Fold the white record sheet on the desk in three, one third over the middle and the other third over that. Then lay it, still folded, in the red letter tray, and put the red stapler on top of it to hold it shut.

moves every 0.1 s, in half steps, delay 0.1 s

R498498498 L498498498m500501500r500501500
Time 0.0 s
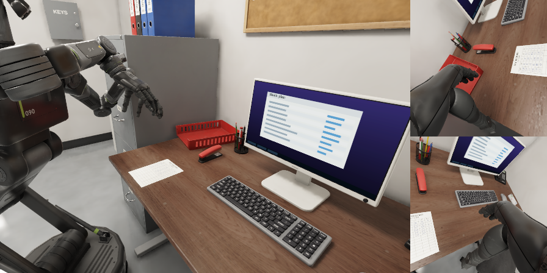C523 R443557437500600500599500488096t515488623i521606624m504606625r487607622l472604602e411516360 L428589521500600500401500512096t515512623i521394624m504394625r487393622l472396602e351589555

L504508480500494500500t500496501i500505501m500505500r500505500l500503502
L512526453500486500500r500505500
L519542426500478498500t500496501i500505501m500505500r500505500l500503502
L524552409500474498500t500494500i500505500m500505500r500505500l500504502
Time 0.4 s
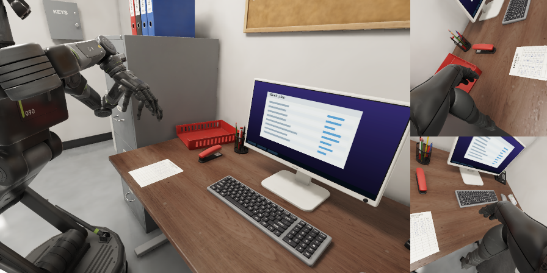C523 R443557437500600500599500488096t515488623i521606624m504606625r487607622l472604602e411516360 L430594514500600500400500503094t515508624i521400625m504399625r488399622l472399604e355590554

L525556403500470498500t500498500i500501500m500501500l500504502e564542448
L528558401500470500500t500488502i500505501m500503500r500503500e568556427
L526560401500470500500t500498500i500501500l501500500
L526560399500470498500t500491501i500505501m500503500l501500500
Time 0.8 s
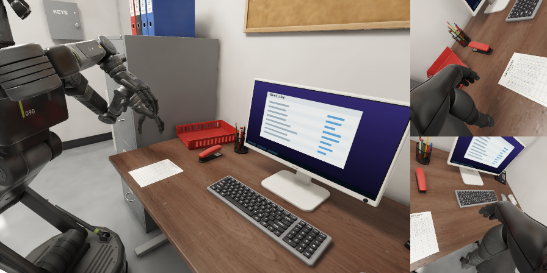C523 R443557437500600500599500488096t515488623i521606624m504606625r487607622l472604602e411516360 L436606495500600500401500483080t515499625i521405626m504403625r488403622l472402606e367599541

L524558401500470498500t500485500i500508500m500504500
L524558401500472498500t500504499i500499499m500501500
L521558414500476498500m500499500
L516558434500480498500
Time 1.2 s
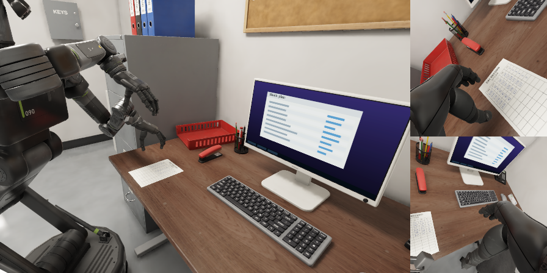C523 R443557436500600500599500488096t515488623i521606624m504606625r487607622l472604602e411516361 L441618476501600500407501464078t515499625i521406625m504405625r488403622l473402606e375608521

L509558459500486500500i500498500
R498498500 L502556480500494500500
L499542496
hold
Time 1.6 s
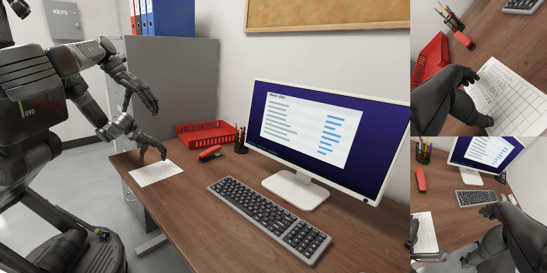C523 R443557436500600500599500488096t515488623i521606624m504606625r487607622l472604602e411516361 L442629470501600501409501458084t515503624i521404625m504404625r488403622l473402606e372611516

hold
L498498500
hold
L498502500
L500514500e496498509
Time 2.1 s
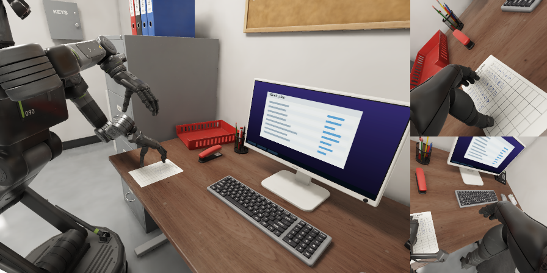C523 R443557437500600500599500488096t515488623i521606624m504606625r487607622l472604602e411516361 L442630471501600501409502459084t515503624i521404625m504404625r488403622l473402606e372611516

L500528500
L498534500
L498530500
L498526500
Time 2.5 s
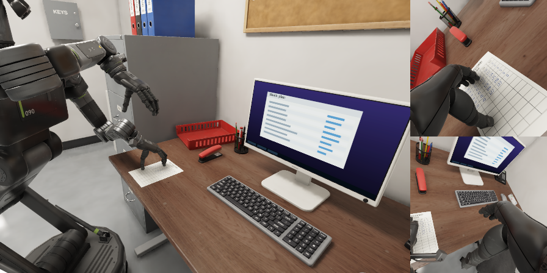C523 R443557437500600500599500488096t515488623i521606624m504606625r487607622l472604602e411516361 L442636471501600501409501459084t515503624i521404625m504404625r488403622l473402606e369611518

L498524500
L496518499
L496518499
Lt500499501
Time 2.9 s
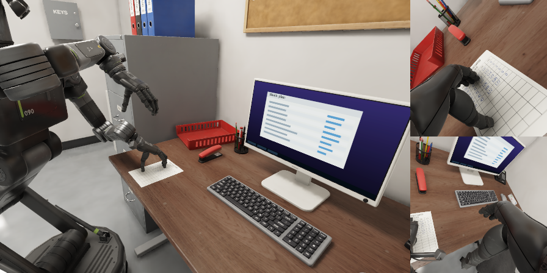C523 R443557436500600500599500488096t515488623i521606624m504606625r487607622l472604602e411516361 L443637471502600500409502458084t515504624i521404625m504404625r488403622l473402606e369611518

Lm500499501
Lt501498501
R518500499507500497500 L498516489502512500500
R545504498515502495500 L503512474502528500500m500498501
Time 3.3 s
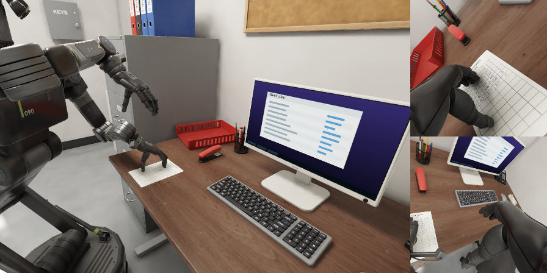C523 R443557436500600500599500488096t515488623i521606624m504606625r487607622l472604602e411516361 L443637471502600500409501459084t514503624i521404625m504405625r488403622l473402606e369611517

R578510494526502490500 L509510463502542500500m501498501
R608514489533502486500 L512510455500548498500
R622514479534502480500e495554459 L512510455500548500500t505499500
R625516471533502475500e493552460 L510510455500548500500
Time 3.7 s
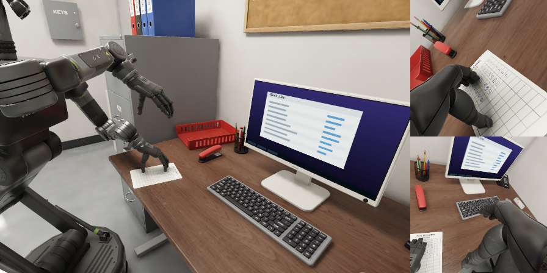C523 R463559436509597520599494486096t515488623i521606624m504606625r487607622l472604602e411525354 L445637463502600501401502489084t512503624i521404625m504404625r488403622l473402606e373609521

R623516459527500472500e489550457 L510510455500548500500t506498500m501498500e525484519
R619518448524498470500e487552459 L510510455498548500500t505498500
R613520435518496467500e483554458 L508510453498548500500
R606526428515494464500e481556460 L506510452500548500500t505498501m501498501
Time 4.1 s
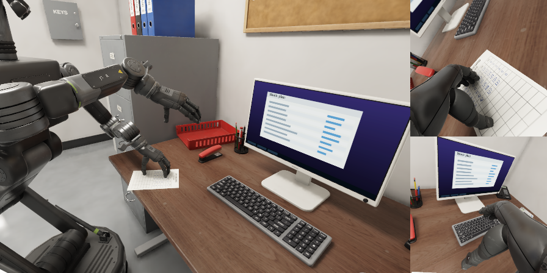C523 R487563427527589536596477485096t515488623i521606624m504606625r487607622l472604602e409535346 L448637455502600500402502521084t514503624i521404625m504404625r488403622l473402606e378606523

R596530418509490463500e477556459 L507510450500546500500
R585538410503488460500e475556459 L507510450500546502500
R569548400495482459500e469554456 L503510450498546502500t504497501
R553560394489474457500 L501510447498548502500t503497501m501497500
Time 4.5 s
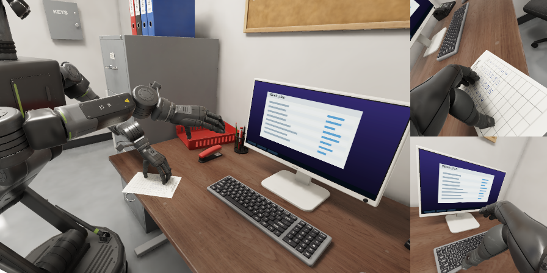C523 R505570410545579541588453493096t515488623i521606624m504606625r487607622l472604602e404546338 L449637445502600499413502550084t517504624i521404625m504405626r488403622l473402606e385603523

R526570397481464460500 L501510447500548500500t502497501m501496500
R501584405476458463500 L502510445500548500500
R474592416471452468500 L502510443500548500500t501496501
R451596430470448476500 L502510443498548502500
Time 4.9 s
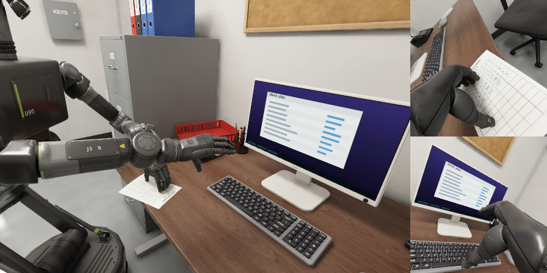C523 R507586391553574542572435524096t515488623i521606624m504606625r487607622l472604602e397551330 L450637435502600499433501575084t517504624i521404625m505405625r488403622l473402606e393599519

R435592446472448485500 L500510445498546502500t501495501m500495500
R423588456473448493500 L499510449498546500500t500495501
R415582463474448497500 L499510461500536500500m500494500
R408578467477448502500 L498510479
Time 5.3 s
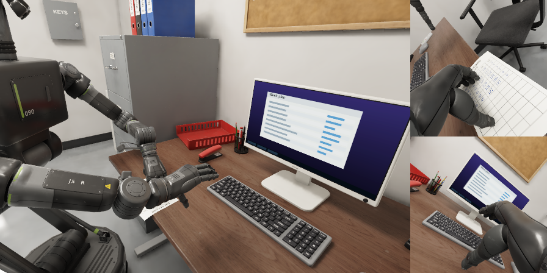C523 R493604381543578545551438559096t515488623i521606624m504606625r487607622l472604602e394551326 L451637425501600499458501591085t516504625i521404625m504404625r488403622l473402606e401595513

R402574468479448504500
R397568472480448509500 Lt500495500
R395558471482446511500 L496510501t500495500
R391552472483444513500
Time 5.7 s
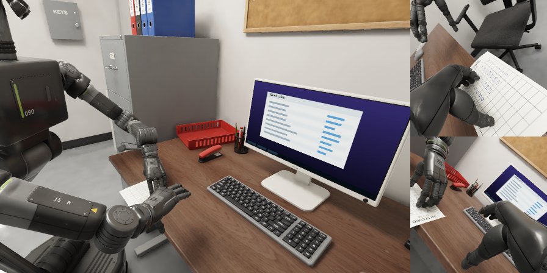C523 R472619374523586545529449581096t515488623i521606624m504606625r487607622l472604602e392551324 L451637424501600499459501591084t516502624i521404625m504402625r488403622l473402606e401595513

R401540474485448514500
R416528481490458512500 Lt500496501
R447512491494472509500 Lm499497501
R474504499 Lm499498501
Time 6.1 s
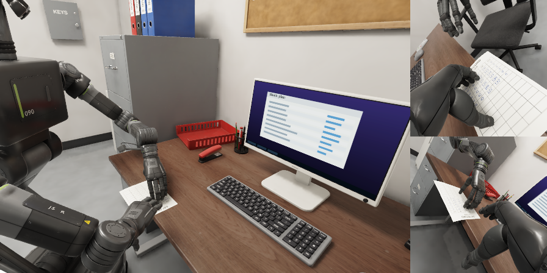C523 R455626369504590543507457590096t515488623i521606624m504606625r487607622l472604602e391551323 L451637424501600499459501591084t515502624i521404625m504402625r488403622l473402606e401595513

Lt500497501
hold
Lt500497500m500498500
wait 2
R501496504 Lm500499500
hold
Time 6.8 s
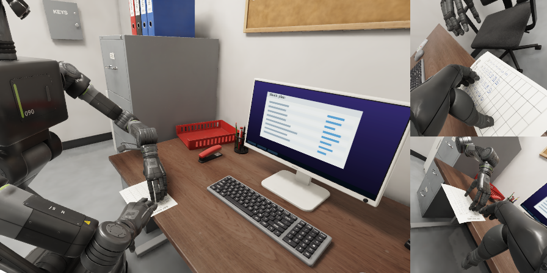C523 R454626370503590543506457590096t515488623i521606624m504606625r487607622l472604602e392550324 L451637424501600499459502591084t515502624i521404625m504403625r488403622l473402606e401595513

Lt500497501
hold
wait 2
Lt500500501i500497500m500497500r500497500l500498499
Lt500501500
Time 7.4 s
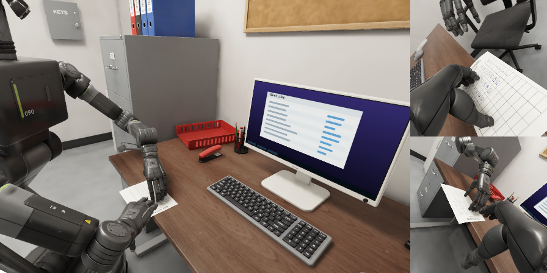C523 R454626370503590543506457590096t515488623i521606624m504606625r487607622l472604602e392550324 L451637424501600499459501591084t515502625i521404625m504403625r488403622l473402606e402595513

Lm500496500r500498500
Lt500501500m500499500
L497506506t500502500m500500501
L497490506
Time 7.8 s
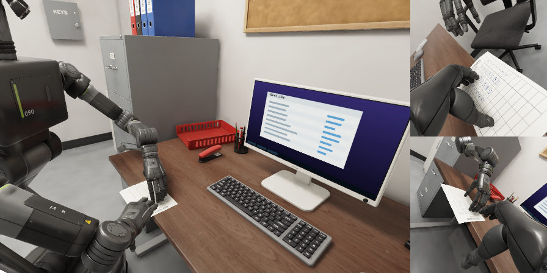C523 R454626370503590543506457590096t515488623i521606624m504606625r487607622l472604602e392550324 L451637424501600499459501591087t515503625i521401625m504400625r488401622l473401605e402595512

L493474505498500500500
L485462505496494497500
L470468507496484497500m500500499
R498496502 L445486513495468495500
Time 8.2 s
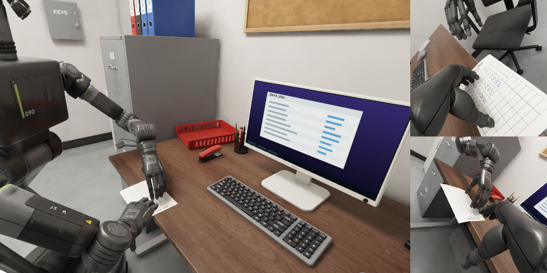C523 R454626370502590543506457590096t515488623i521606624m504606625r487607622l472604602e392550323 L449632425501600498455502589089t515505625i521401625m504401626r487401622l473401605e401595515

L422502517493454493500
L409510520493446493500
L405512518491444492500
L407512518492444490500
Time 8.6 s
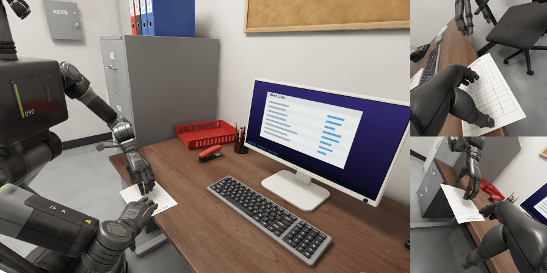C523 R454625370503590543506457590096t515488623i521606624m504606625r487607622l472604602e392550323 L433633428508600495428509569089t515505625i521401625m504401625r487401622l473401605e384605519

L410512516494446491500
L416510517493450493500
R498498502 L428508514495458495500
L455506510497474495500
